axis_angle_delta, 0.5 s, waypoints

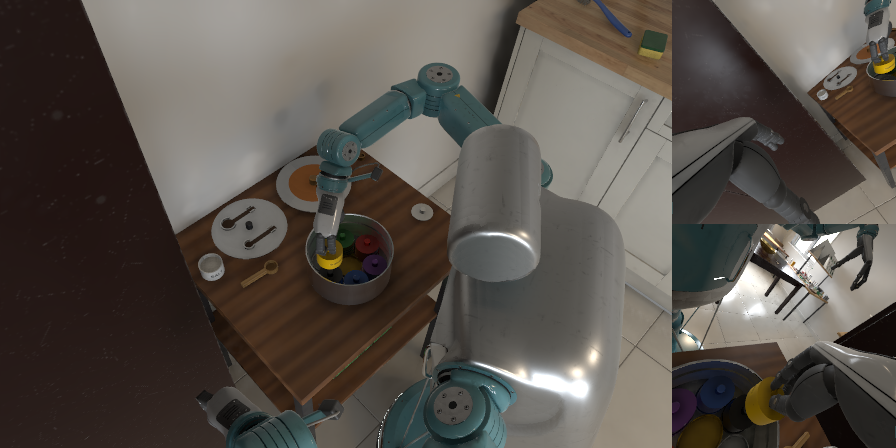R 438 -101 160, 0 1 -100, -7 100 1, 5, tips 15 35 124, 24 55 125, 5 57 125. L 386 360 338, 0 0 -100, -94 34 0, 96, tips 15 12 123, 21 -106 124, 4 -106 125. Base. Camera 184 527 1116, 22 -57 -79, -93 -36 0

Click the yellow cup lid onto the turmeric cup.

right position: -2.5 -5.8 -1.1; rotation: -0.19 0.08 0.98 2.2; gripper: 0.0; thumb: 0.2 1.7 -0.5; index: -0.2 -0.9 -0.3; middle: 0.0 -0.8 -0.3
left position: 0.0 0.0 0.0; rotation: 0.98 -0.02 0.18 0.1
base: 0.0 0.0 0.0
